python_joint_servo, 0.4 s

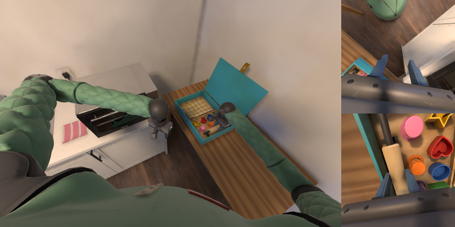R joints 20 36 -39 105 40 -97 93, 658 -233 80, 0 0 -100, 80 60 0, 33. L joints 67 48 -95 140 62 -87 76, 442 121 263, 0 0 -100, 30 96 0, 50. Torso joints 921. Base. Camera 136 14 872, 59 11 -80, 18 -98 0
right.servo_j([0.356, 0.622, -0.678, 1.836, 0.703, -1.698, 1.632])
right.gripper.move(0.033)
left.servo_j([1.162, 0.839, -1.664, 2.440, 1.083, -1.526, 1.323])
left.gripper.move(0.050)
torso.move(0.921)
base.move(0.000, 0.000, 0.000)

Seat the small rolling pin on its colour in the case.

right.servo_j([0.357, 0.625, -0.694, 1.821, 0.701, -1.674, 1.632])
right.gripper.move(0.023)
